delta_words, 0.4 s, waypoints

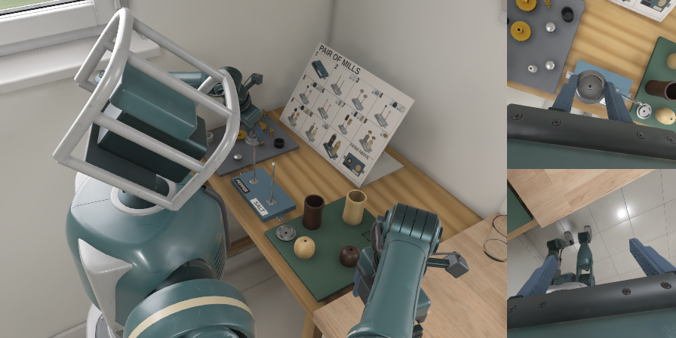R 204 653 394, 0 100 0, 32 0 -95, 110. L 17 778 1044, 33 91 26, 62 0 -78, 41. Base. Camera 977, 1 66 75, 100 -2 0

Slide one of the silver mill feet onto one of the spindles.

R right 0 L down 98 near 1 close 10 B500500500
